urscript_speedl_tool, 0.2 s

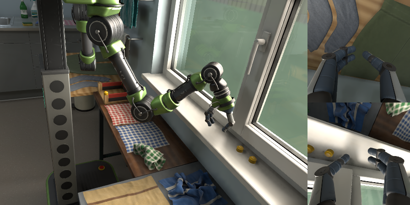R 326 542 842, 7 99 12, -75 -3 66, 43, tips 0 -31 145, 12 30 146, -12 29 146. L -468 650 1884, 0 100 0, -56 0 83, 16, tips 0 17 146, 12 -15 146, -12 -15 146. Base. Camera 822, 5 48 88, 99 -10 0

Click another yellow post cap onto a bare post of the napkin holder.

speedl(in_tool([0.086, -0.224, -0.003, 0.03, -0.09, 0.37]), a=5) # right
rq_move(166) # right
set_thumb([0.000, 0.000, 0.000]) # right
set_index([0.000, 0.000, 0.000]) # right
set_middle([0.000, 0.000, 0.000]) # right
speedl(in_tool([0.000, 0.000, 0.000, 0.00, 0.00, 0.00]), a=5) # left
rq_move(223) # left
set_thumb([0.000, 0.000, 0.000]) # left
set_index([0.000, 0.000, 0.000]) # left
set_middle([0.000, 0.000, 0.000]) # left
set_base([0.000, 0.000, 0.00])
